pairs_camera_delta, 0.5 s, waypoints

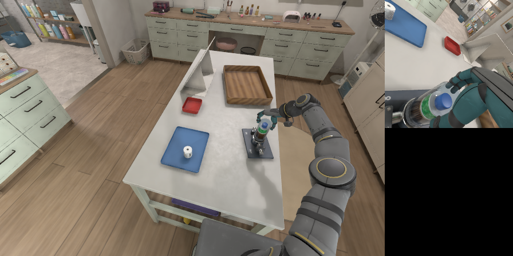R 353 -17 823, 0 67 75, -67 -55 50, 56, tips 10 4 104, 18 73 105, 3 73 105. Base. Head 16 48. Camera 1554, 0 -67 -74

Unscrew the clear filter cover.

position x=+0 y=+1 z=+0 rotation rx=-0.3 ry=-0.2 rz=+0.1 grip=+4 thumb thumb_x=+2 thumb_y=-1 thumb_z=+0 index index_x=+0 index_y=+3 index_z=+0 middle middle_x=+1 middle_y=+3 middle_z=+0 | base forward=+0 left=+0 turn_left=+0.0
